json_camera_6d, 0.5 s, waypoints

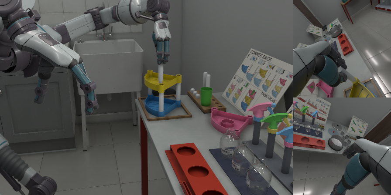R -192 7 744, 2 94 35, 94 10 -32, 119, tips 21 -14 152, 30 130 154, 6 130 155. L 64 -171 1413, 2 94 34, -23 -33 92, 11, tips 22 -42 153, 34 -73 155, 9 -72 155. Base. Camera 624, -1 -94 -35
{"right": {"position": [-0.192, 0.007, 0.744], "rotation": [0.336, -0.335, 0.880, 0.942, 0.104, -0.320], "gripper": 0.119, "thumb": [0.021, -0.014, 0.152], "index": [0.030, 0.130, 0.154], "middle": [0.006, 0.130, 0.155]}, "left": {"position": [0.064, -0.171, 1.413], "rotation": [-0.973, 0.101, -0.209, -0.231, -0.330, 0.915], "gripper": 0.011, "thumb": [0.022, -0.042, 0.153], "index": [0.034, -0.073, 0.155], "middle": [0.009, -0.072, 0.155]}, "base": [0.000, 0.000, 0.000]}

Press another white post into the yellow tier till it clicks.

{"right": {"position": [-0.192, 0.007, 0.744], "rotation": [0.336, -0.335, 0.880, 0.942, 0.104, -0.320], "gripper": 0.119, "thumb": [0.021, -0.014, 0.152], "index": [0.030, 0.130, 0.154], "middle": [0.006, 0.130, 0.155]}, "left": {"position": [0.067, -0.163, 1.413], "rotation": [-0.973, 0.101, -0.209, -0.231, -0.330, 0.915], "gripper": 0.000, "thumb": [0.023, -0.058, 0.148], "index": [0.032, -0.063, 0.152], "middle": [0.008, -0.065, 0.152]}, "base": [0.000, 0.000, 0.000]}
